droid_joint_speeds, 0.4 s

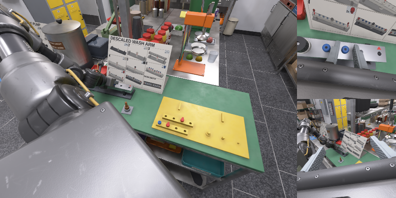R joints 111 38 -55 143 -40 -11 -47, 325 11 581, 20 97 -10, 97 -19 15, 110. L joints 27 106 -89 118 17 -30 -74, 334 671 89, 65 33 -68, 45 -89 0, 31. Torso joints 817. Base. Head 50 49. Camera 100 60 631, 42 50 -75, 76 -64 0

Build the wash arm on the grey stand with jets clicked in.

[0.00, 0.01, 0.01, 0.01, 0.00, 0.01, 0.00, 0.00, 0.01, 0.06, 0.04, 0.05, -0.06, 0.00, 0.03, 0.71, 0.000, 0.000, 0.000, 0.000, 0.00, 0.00]
